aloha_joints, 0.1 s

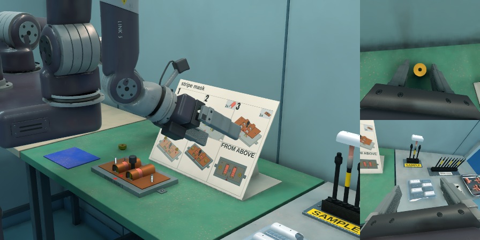R joints 86 6 47 128 -72 -58 152, 258 -431 301, 82 -21 -53, 2 -92 39, 94. L joints 19 98 4 36 69 18 90, 684 333 22, 62 -9 -78, -15 -99 -1, 50. Torso joints 839. Base. Camera -299 -1087 595, 55 78 -29, 82 -58 0
[0.327, 1.705, 0.075, 0.626, 1.198, 0.311, 1.572, 0.53, 1.504, 0.100, 0.814, 2.235, -1.250, -1.020, 2.654, 1.00, 0.839, 0.000, 0.000, 0.000]

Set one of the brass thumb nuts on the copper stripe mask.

[0.325, 1.688, 0.105, 0.619, 1.226, 0.302, 1.540, 0.11, 1.504, 0.100, 0.814, 2.235, -1.249, -1.020, 2.654, 1.00, 0.839, 0.000, 0.000, 0.000]
